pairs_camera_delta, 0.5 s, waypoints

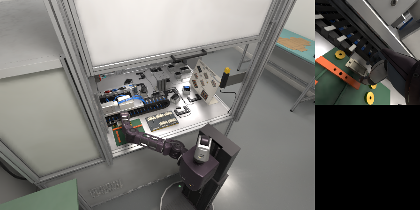R -310 152 1595, 0 72 69, -37 -64 67, 25, tips 12 13 105, 13 65 105, 5 36 62, -8 34 56, -18 33 51. Base. Camera 1252, 0 -72 -69

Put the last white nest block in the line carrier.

position x=-2 y=+12 z=+20 rotation rx=-0.1 ry=-0.9 rz=-0.9 thumb thumb_x=+0 thumb_y=+0 thumb_z=+0 middle middle_x=+0 middle_y=+0 middle_z=+0 ring ring_x=+0 ring_y=+0 ring_z=+0 little little_x=+0 little_y=+1 little_z=+0 | base forward=+0 left=+0 turn_left=+0.0
